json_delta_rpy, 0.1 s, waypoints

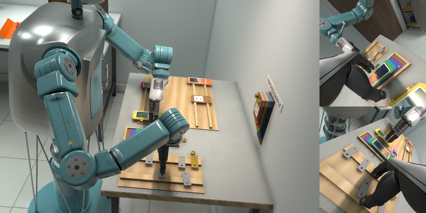R 414 -285 44, 0 -21 -98, -2 98 -21, 65, tips 15 6 125, 21 86 126, 4 87 126. L 366 -59 81, 0 -1 -100, -1 100 -1, 65, tips 15 -7 125, 21 -87 126, 4 -87 126. Base. Camera 390 -1080 808, 0 83 -56, 100 5 7

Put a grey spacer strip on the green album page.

{"right": {"position": {"x": 0.0, "y": -0.1, "z": 0.0}, "rotation": {"roll": 0.7, "pitch": -0.3, "yaw": 0.0}, "thumb": {"thumb_x": 0.4, "thumb_y": 0.2, "thumb_z": 0.0}, "index": {"index_x": -0.1, "index_y": 0.5, "index_z": 0.0}, "middle": {"middle_x": 0.0, "middle_y": -0.2, "middle_z": 0.0}}, "left": {"position": {"x": -13.8, "y": 40.2, "z": -10.0}, "rotation": {"roll": 0.4, "pitch": 0.3, "yaw": -0.1}, "grip": 0.67, "thumb": {"thumb_x": 0.2, "thumb_y": -0.1, "thumb_z": 0.0}, "index": {"index_x": -0.1, "index_y": 0.7, "index_z": 0.0}, "middle": {"middle_x": 0.0, "middle_y": -0.2, "middle_z": 0.0}}, "base": {"forward": -0.1, "left": -0.2, "turn_left": 0.0}}
